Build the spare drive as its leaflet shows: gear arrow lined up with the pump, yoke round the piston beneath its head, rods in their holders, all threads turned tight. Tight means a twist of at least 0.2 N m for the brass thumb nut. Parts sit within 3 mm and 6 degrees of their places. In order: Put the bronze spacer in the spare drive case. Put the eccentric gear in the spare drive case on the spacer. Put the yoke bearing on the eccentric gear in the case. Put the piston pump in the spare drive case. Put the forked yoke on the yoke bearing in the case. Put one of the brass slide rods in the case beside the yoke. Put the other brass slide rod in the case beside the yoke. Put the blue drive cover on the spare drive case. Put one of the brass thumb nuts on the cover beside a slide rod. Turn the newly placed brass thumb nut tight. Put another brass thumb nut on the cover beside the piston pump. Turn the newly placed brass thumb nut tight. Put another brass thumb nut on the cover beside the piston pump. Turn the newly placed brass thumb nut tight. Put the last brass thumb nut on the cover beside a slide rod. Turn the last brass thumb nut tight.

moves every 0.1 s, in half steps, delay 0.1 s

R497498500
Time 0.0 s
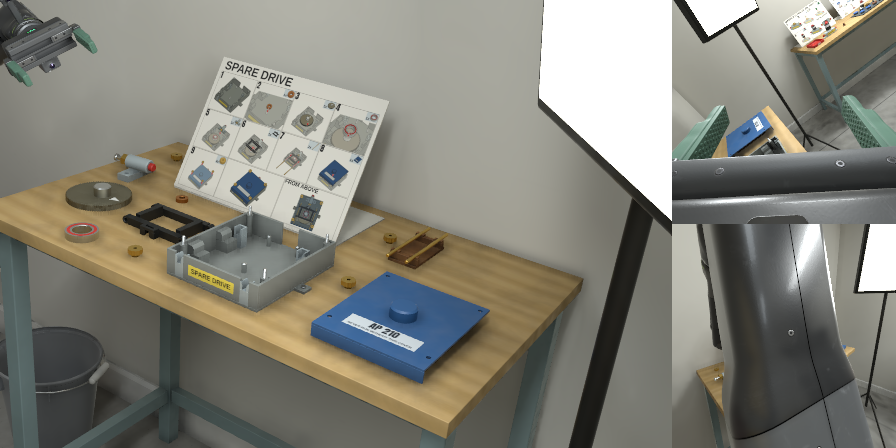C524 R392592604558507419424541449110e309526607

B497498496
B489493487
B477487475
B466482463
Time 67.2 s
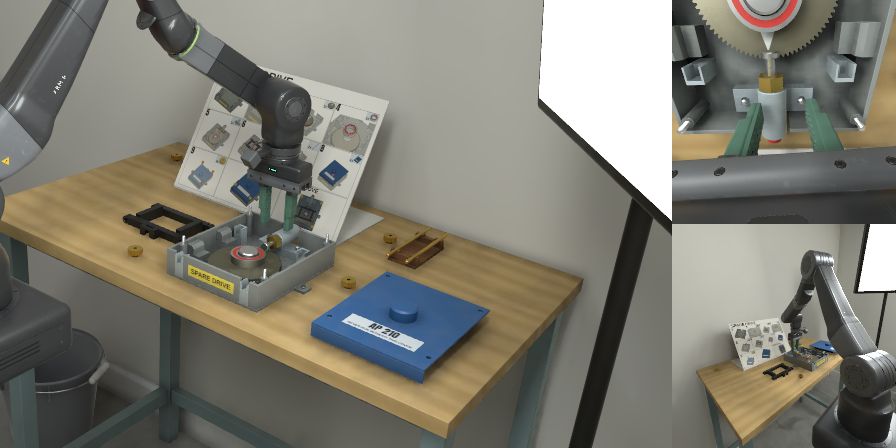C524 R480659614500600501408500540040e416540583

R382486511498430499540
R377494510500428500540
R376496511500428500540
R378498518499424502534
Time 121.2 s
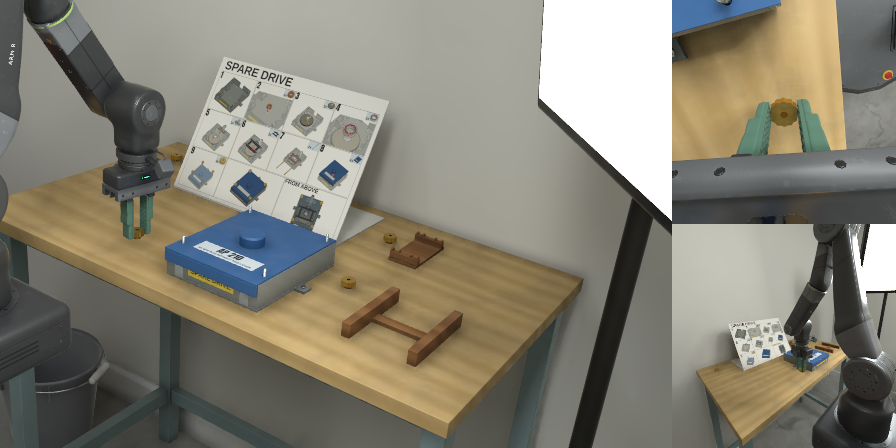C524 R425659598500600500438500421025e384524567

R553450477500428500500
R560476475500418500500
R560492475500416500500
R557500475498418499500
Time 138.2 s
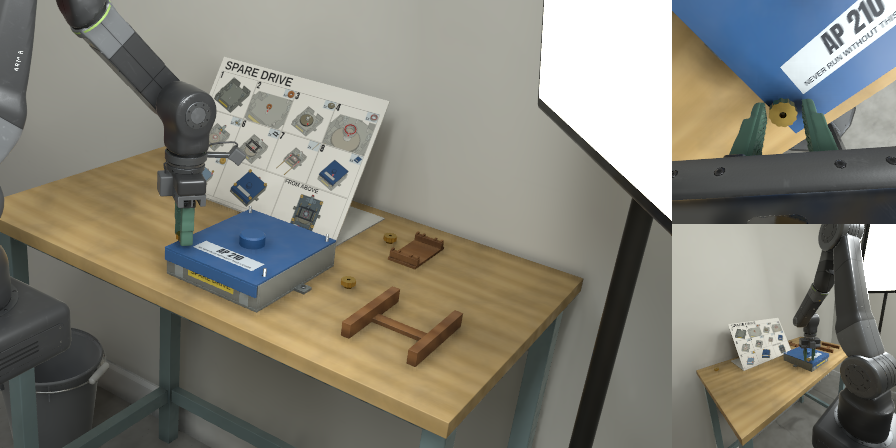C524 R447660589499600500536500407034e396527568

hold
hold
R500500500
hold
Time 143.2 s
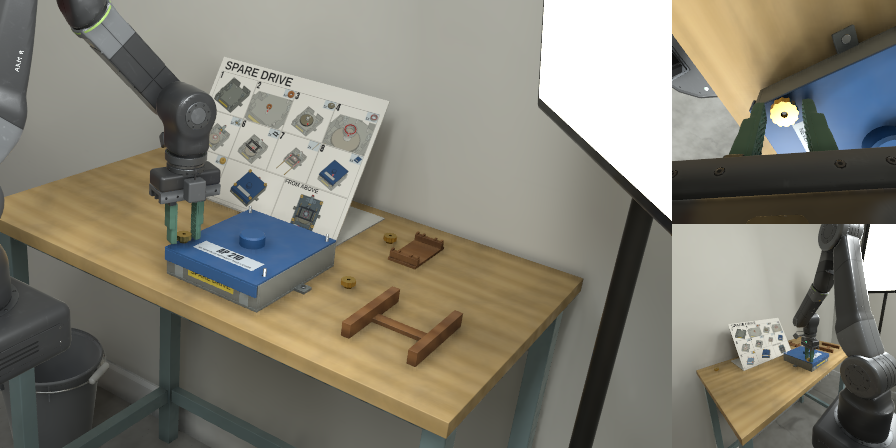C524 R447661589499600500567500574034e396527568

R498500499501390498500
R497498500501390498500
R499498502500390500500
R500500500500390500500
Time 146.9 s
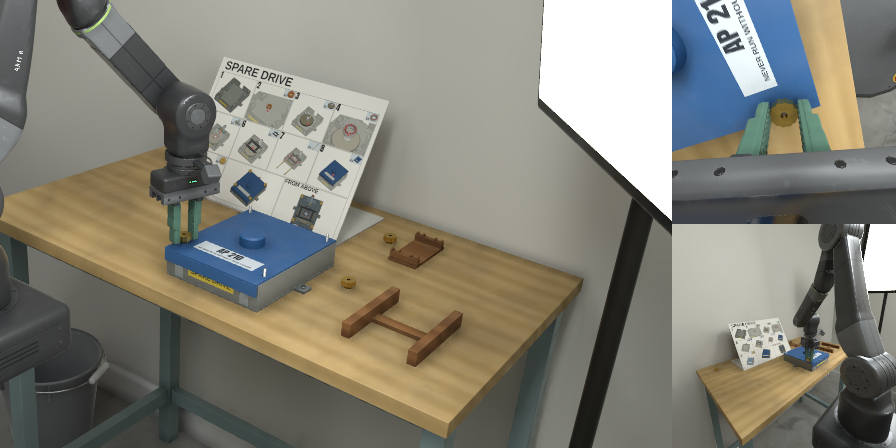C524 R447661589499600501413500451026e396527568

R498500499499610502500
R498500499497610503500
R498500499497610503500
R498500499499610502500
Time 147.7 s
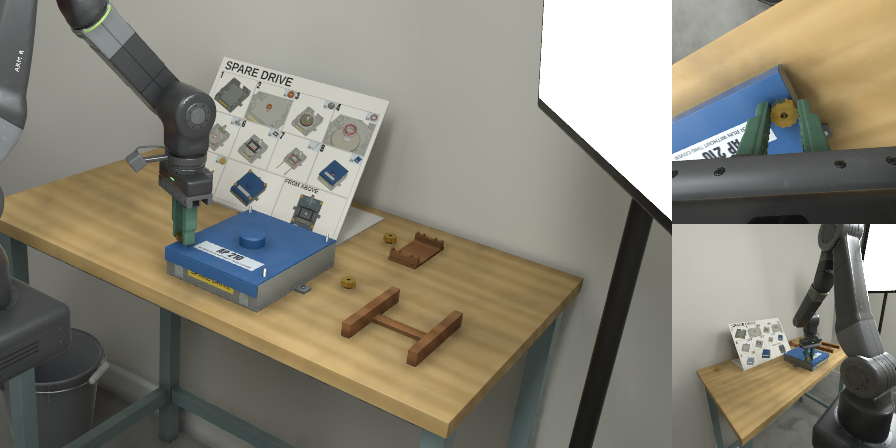C524 R446661589499600500460499592026e396527569

R498500499499610502500
R498500499500610500500
R498500499500610500500
R498500499499610502500
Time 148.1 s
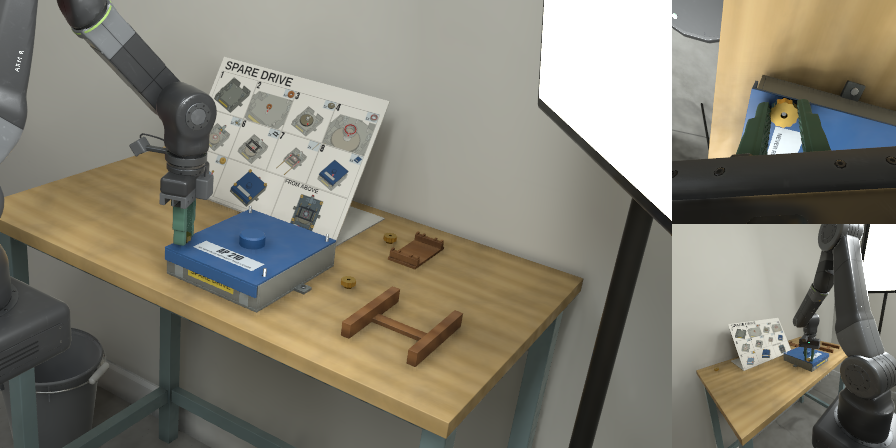C524 R446661589499600501541500591026e396527568

R498500499499610502500
R498500499499610502500
R498500499499610502500
R498500499499610502500
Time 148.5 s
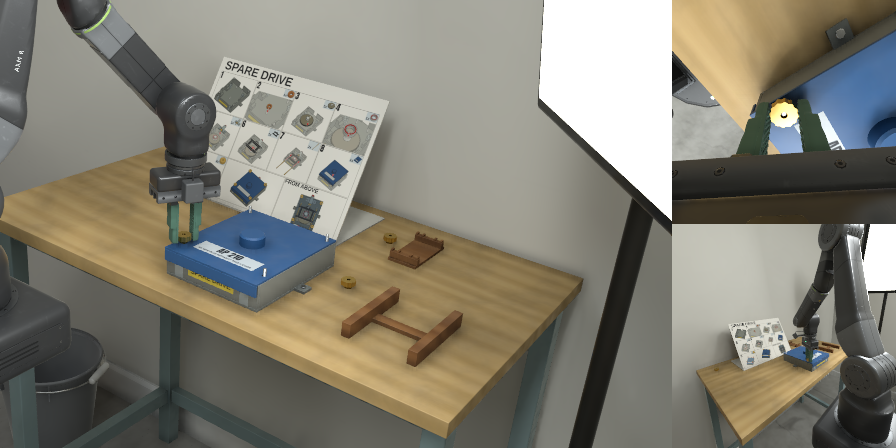C524 R446661589499600501595500530026e396527568

R498500499499610502500
R498500499497600503500
R498500499499560502500
hold
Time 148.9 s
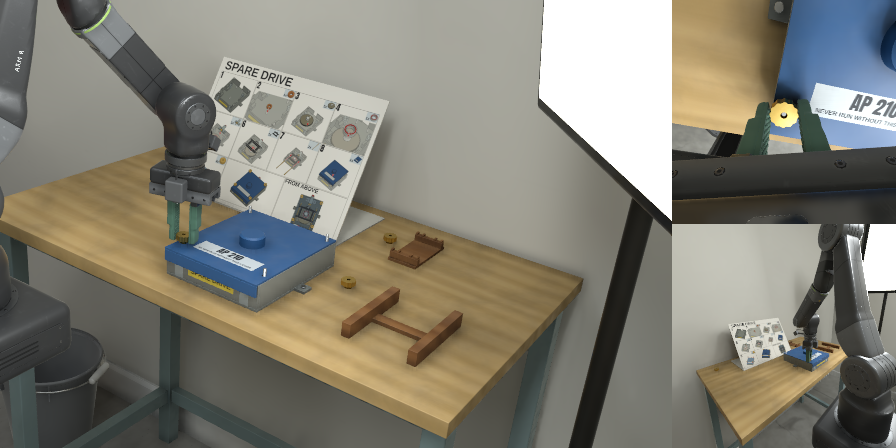C524 R447661589499600501593501464026e396527569

hold
R498500499500500500510
R498500499500500500508
hold
hold
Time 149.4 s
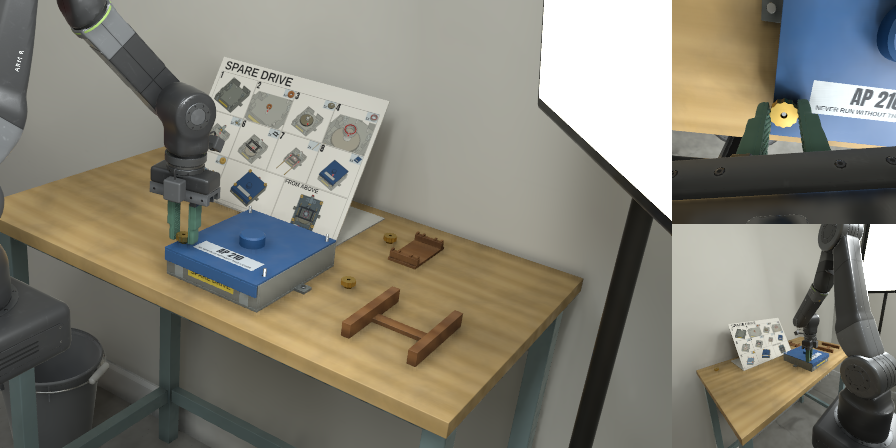C524 R446661589499600501593501463036e396527569

hold
R498500499500470500500
R498498499500426500500
R500498500500400500500
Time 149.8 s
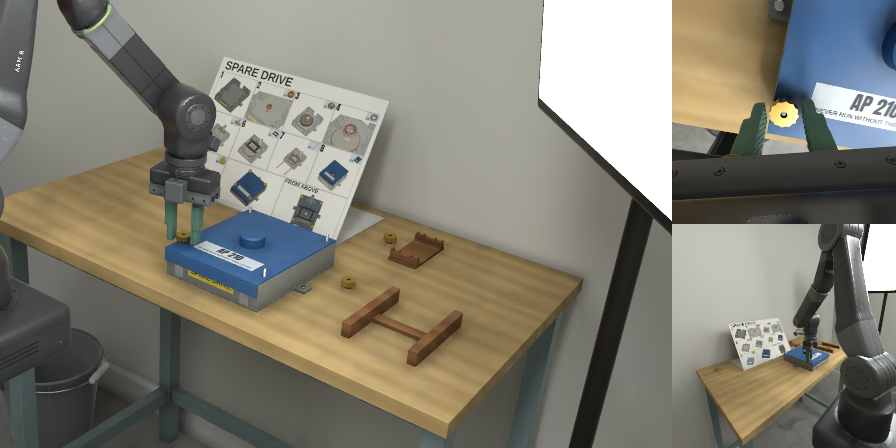C524 R446661589499600500599501489034e397527569

R500498500501392498500
R497500500501390498500
R497500500500390500500
R500498500500390500500
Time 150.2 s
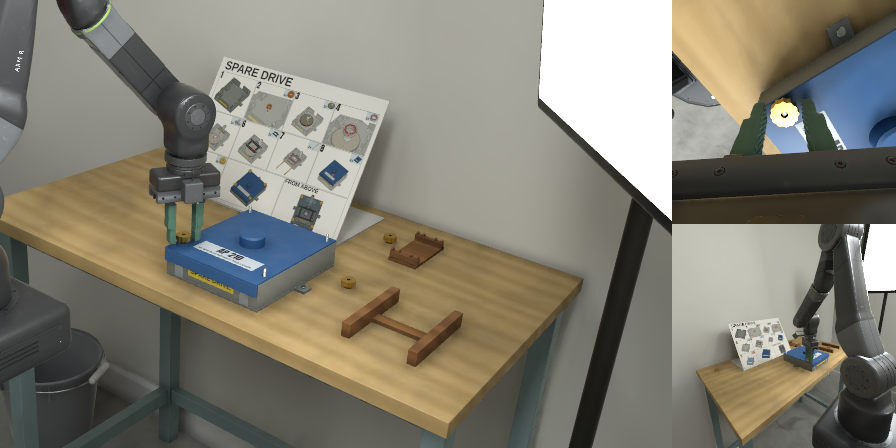C524 R446661589499600500575500566034e396527569

R500498500501390498500
R498500499501390498500
R498500499500390500500
R498498499500392500500
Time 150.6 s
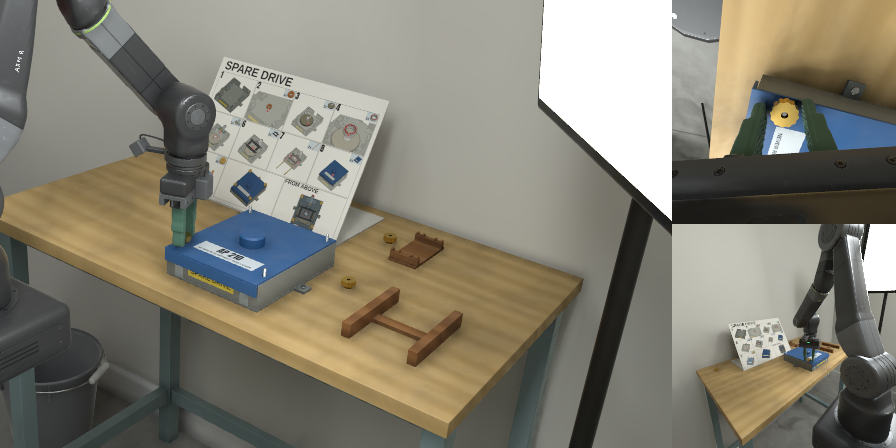C524 R447661589499600500501500600034e397527569

R498498499500392500500
R497500500500390500500
R499500502501390498500
R498498499501390498500
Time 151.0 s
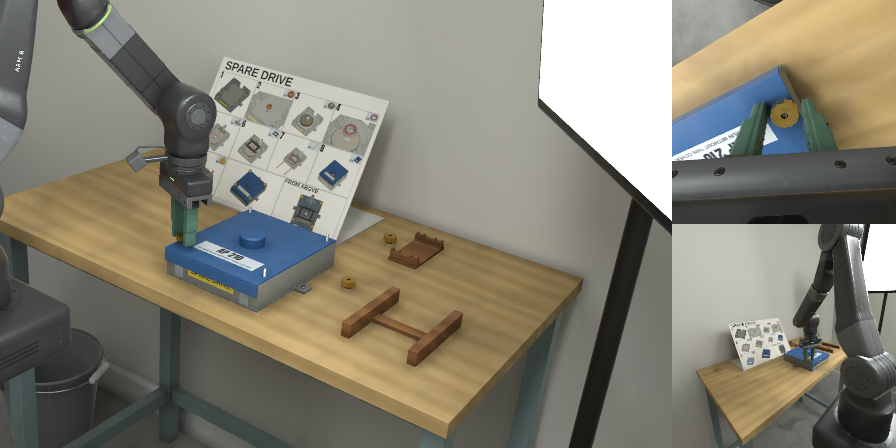C524 R446661589499600500427499568034e396527569

R498498499500390500500
R498498499500392500500
R500500500501392498500
R498500499501390498500
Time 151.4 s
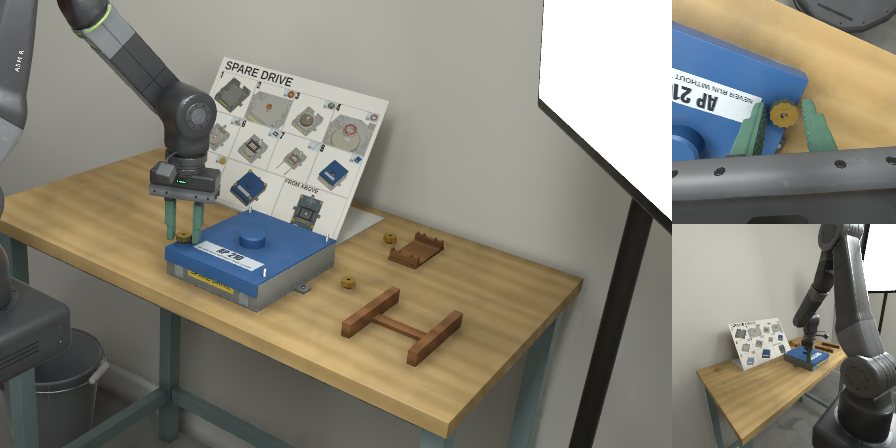C524 R447661589499600501400499492034e396527568

R498500499500390500500
R497498500500390500500
R499498502501390498500
R498498499501390498500
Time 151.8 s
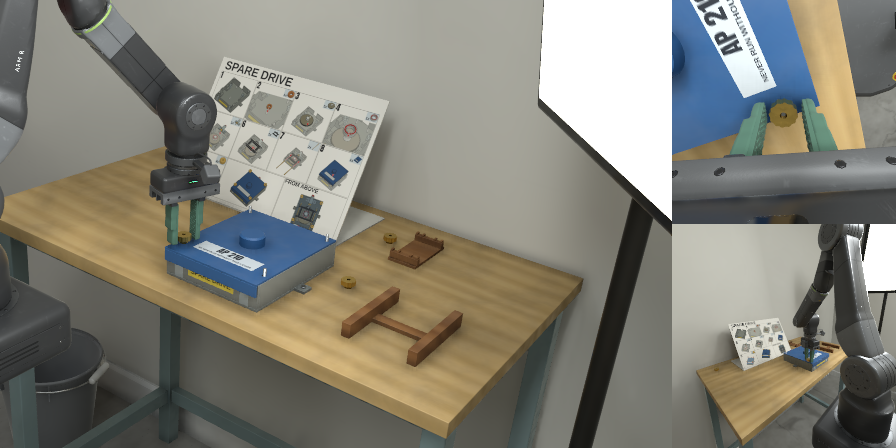C524 R446661589499600500439500421034e396527569

R498500499501392498500
R498500499500420500500
R500498500500464500500
R500498500
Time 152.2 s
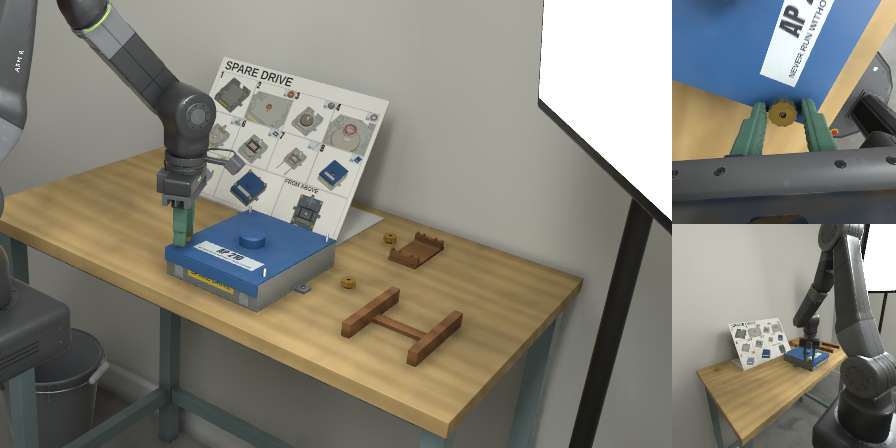C524 R447661589499600500492500400034e396527569

R498500499500500500466
hold
hold
hold
hold
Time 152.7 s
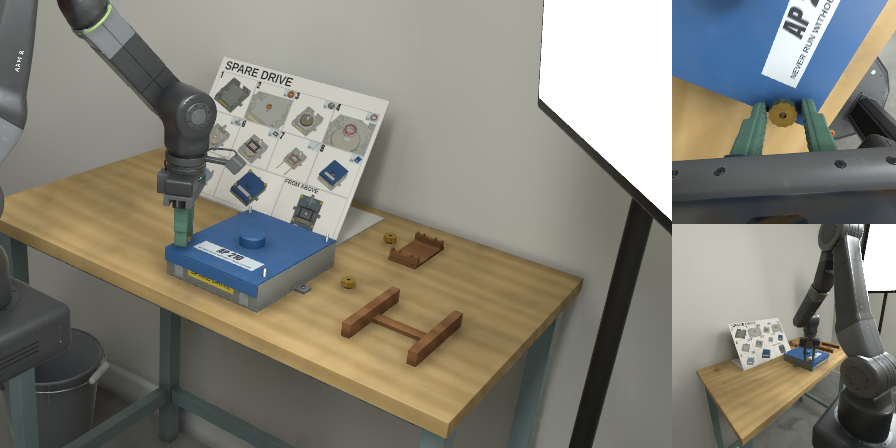C524 R447661589499600500492500400029e396527569

hold
hold
R498498499500528500500
R498498499500572500500
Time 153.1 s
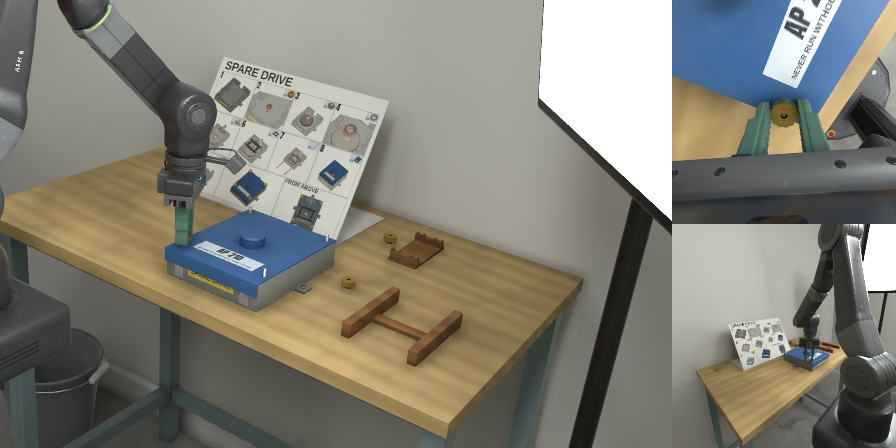C524 R447661589499600500484500401026e396527569

R498498499499598502500
R498498499499604502500
R498498499499604502500
R498498499499604502500
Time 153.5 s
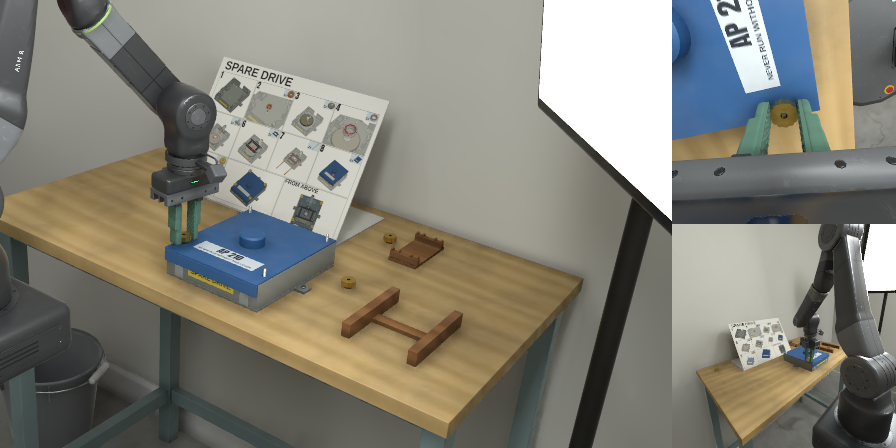C524 R447661589499600501420500440026e396527568

R498498499499604502500
R498498499499604502500
R498498499499606502500
R498498499499606502500
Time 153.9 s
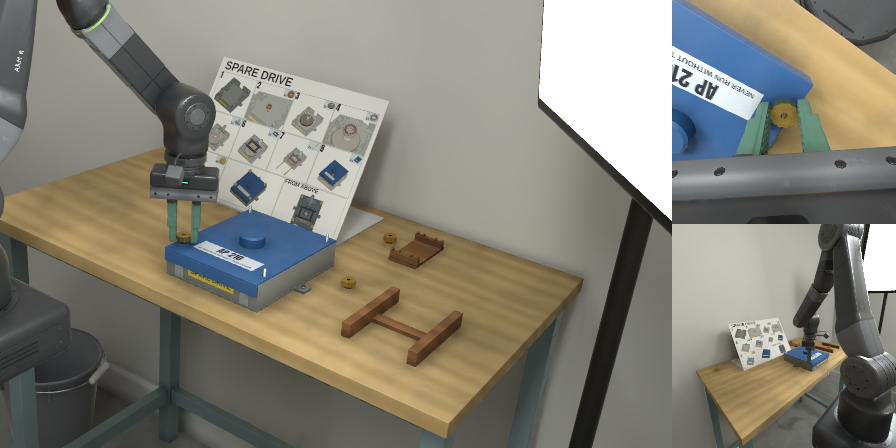C524 R446661589500600501401500516026e396527568

R498498499499604502500
R498498499500604503500
R498498499500606503500
R498498499499606502500
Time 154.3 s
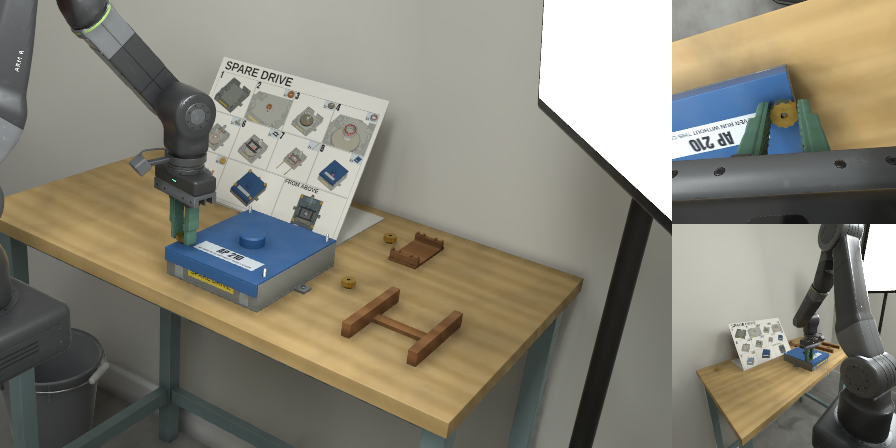C524 R446661589499600500442499582026e396527569

R498498499500606500500
R498500499500604500500
R498498499499604502500
R498498499499606502500
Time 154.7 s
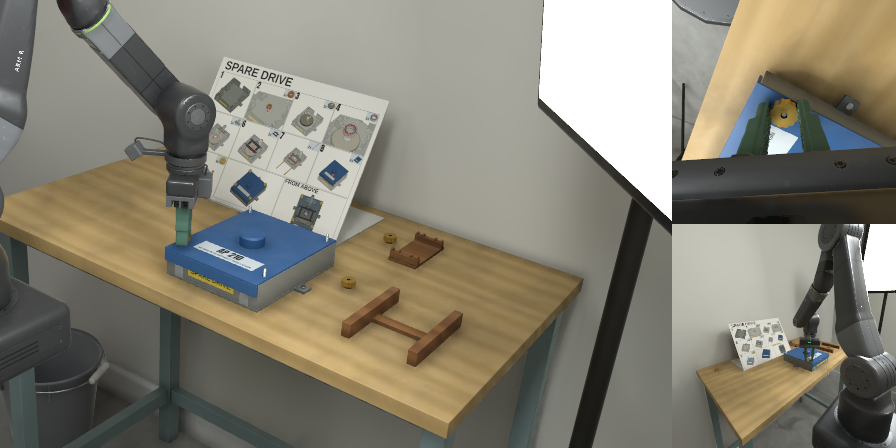C524 R446661589499600501518499598026e396527569

R500498497499606502500
R500498497499604502500
R500498497499606502500
R500498497497606500500
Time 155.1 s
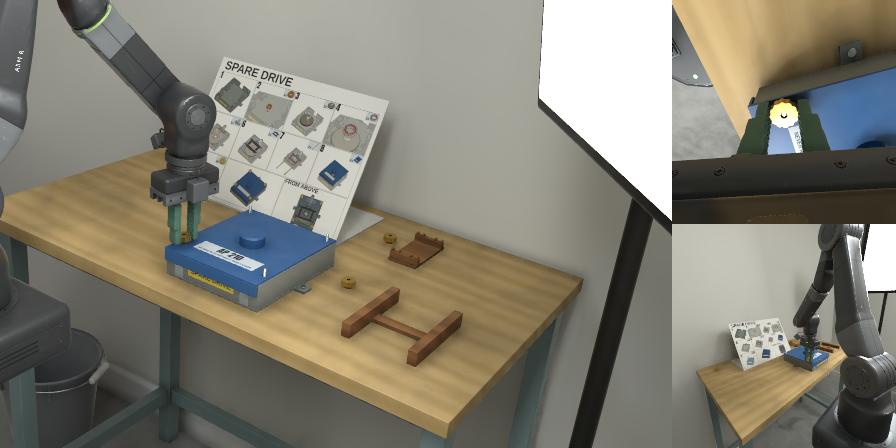C524 R447661589499600501583500556027e397527569

R498498499499580502500
R497500500500538500500
hold
hold
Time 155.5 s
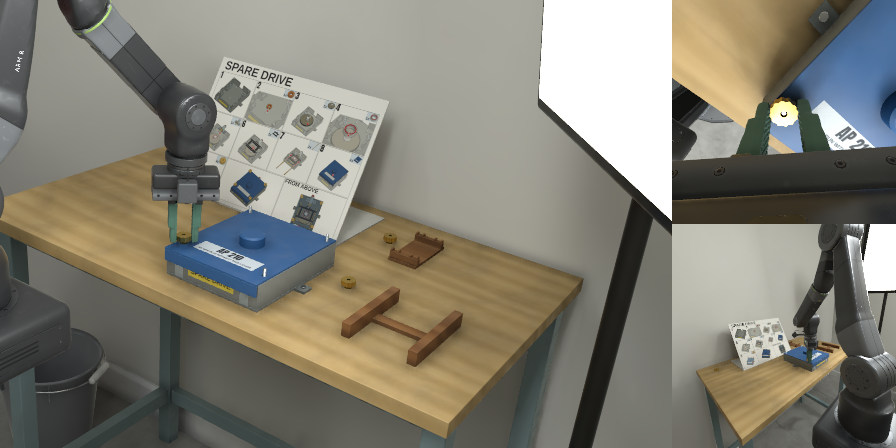C524 R447661589499600501597501524026e397527569

R498500499500508500500
R498500499500544500500
R497500500499584502500
R497500500499602502500
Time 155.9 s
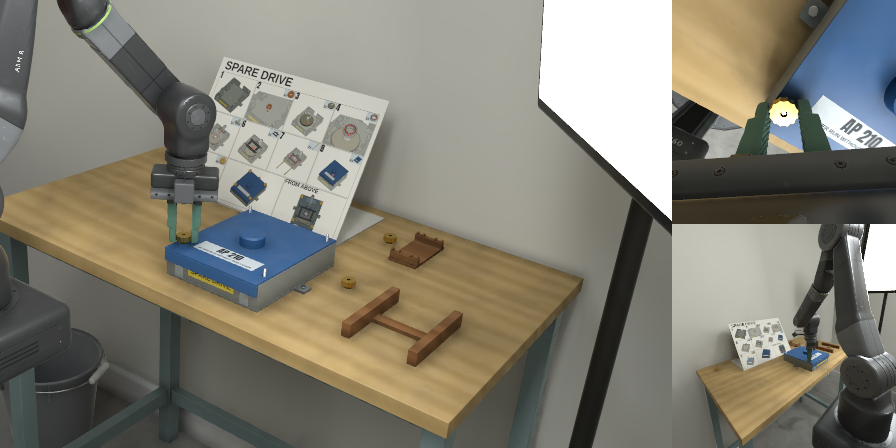C524 R446661589499600501600501492027e397527569

R498498499500598500500
R498498499500562500500
hold
hold
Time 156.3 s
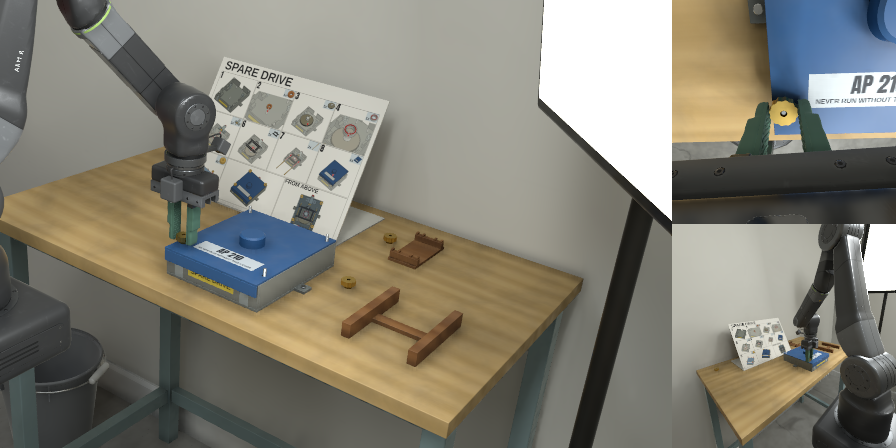C524 R446661589499600501586501448026e396527568

hold
R500500500498502499514
hold
R500498500498500499500
hold
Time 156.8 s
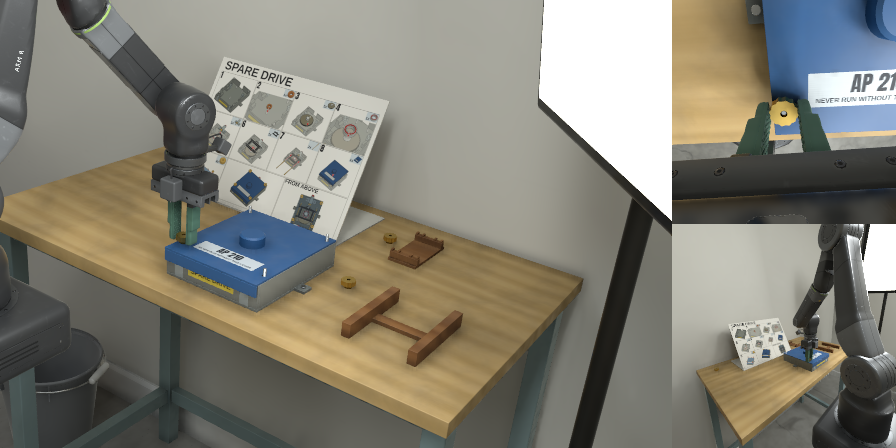C524 R446661589499600500585500448028e396527569

hold
hold
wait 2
R499478502501498498500
R495454509501490498500
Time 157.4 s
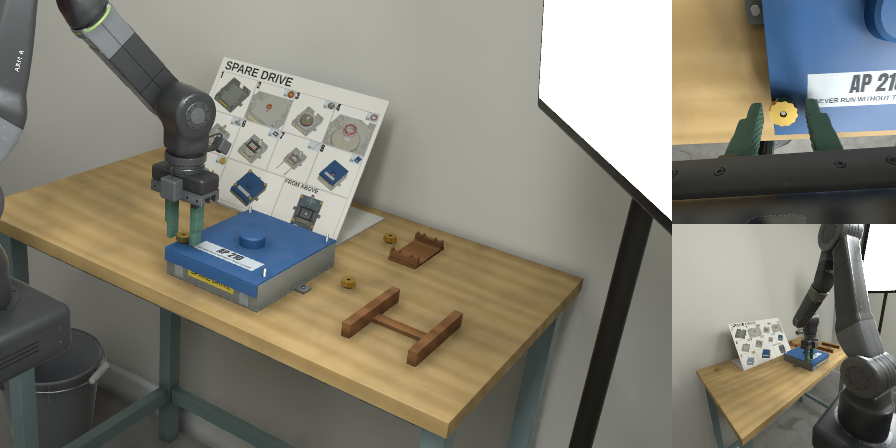C524 R447660589500600500585500448040e395526568

R482440537500468500500
R469440571500442500506
R462450596500422500500
R457462605500412500500
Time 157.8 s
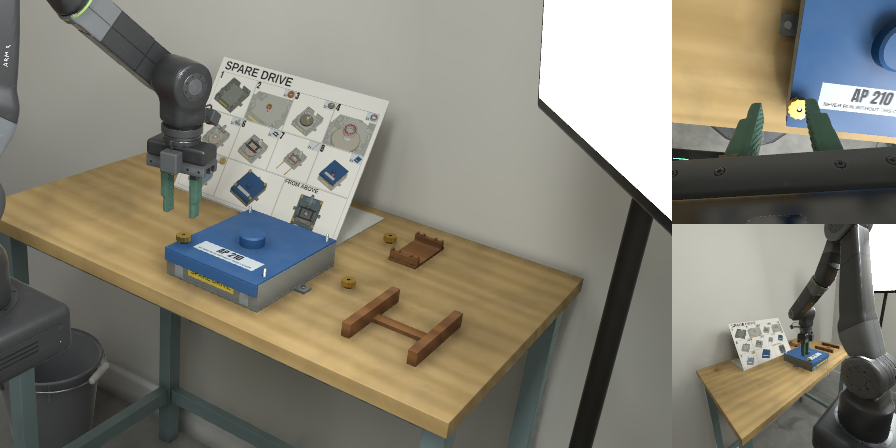C524 R442648600501600500597499477040e385524565

R456466609500408500500
R455468611499408502500
R455470611499408502500
R456474612502408501500
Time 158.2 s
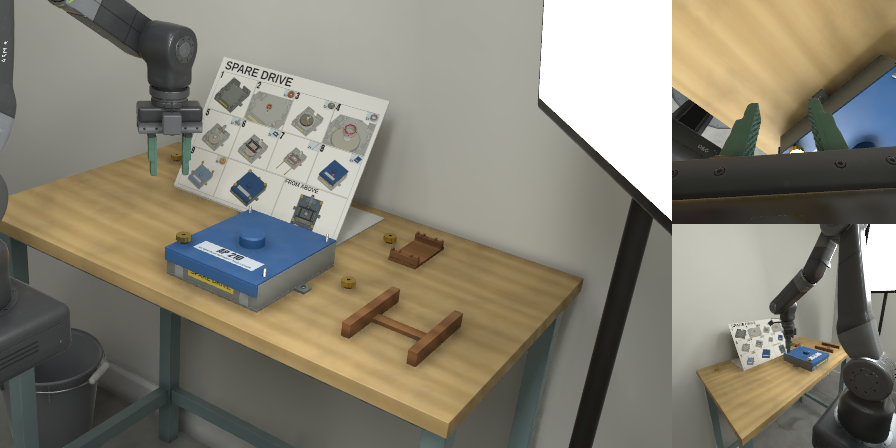C524 R432640624501600499589500545046e382525572

R458482616502408501500
R459490617500410500500
R462500617500410500500
R465508617502412501500
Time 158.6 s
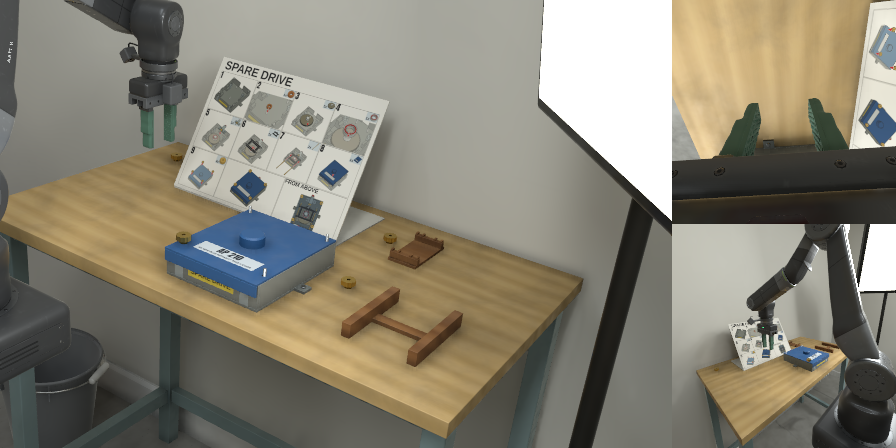C524 R423637649501600500540500592046e381529585

R468516616500414503500
R469524615500416500500
R472530615500418500500
R473532613502420501500
